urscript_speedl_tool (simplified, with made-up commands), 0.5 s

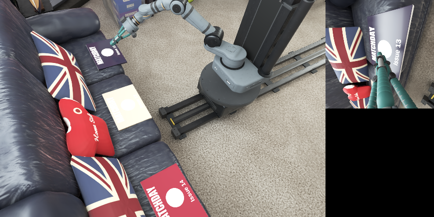R -326 967 1141, -76 56 -34, 8 60 80, 3. Base. Camera 1443, 1 84 54, 100 -1 0

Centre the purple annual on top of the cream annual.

speedl(in_tool([-0.048, 0.051, -0.034, 0.40, 0.12, 0.41]), a=5)
rq_move(171)
set_base([-0.001, 0.000, 0.000])
